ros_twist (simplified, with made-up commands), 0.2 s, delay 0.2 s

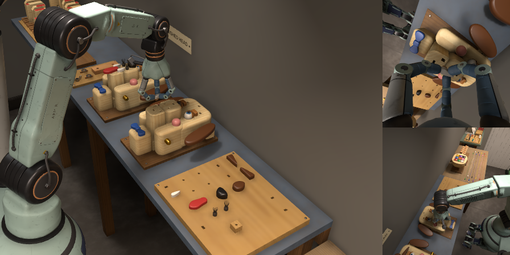R 414 231 168, 3 0 -100, 98 20 3, 14, tips 0 -19 132, 11 7 133, -11 7 133. Base. Camera -16 -933 957, 35 73 -59, 91 -42 2

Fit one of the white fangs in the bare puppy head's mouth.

twist: {linear: {x: 0.001, y: 0.000, z: -0.034}, angular: {x: 0.01, y: -0.02, z: 0.00}}
gripper: {position: 0.000}
thumb: {thumb_x: 0.000, thumb_y: 0.000, thumb_z: 0.000}
index: {index_x: 0.000, index_y: 0.000, index_z: 0.000}
middle: {middle_x: 0.000, middle_y: 0.000, middle_z: 0.000}
cmd_vel: {linear: {x: 0.000, y: 0.000}, angular: {z: 0.00}}
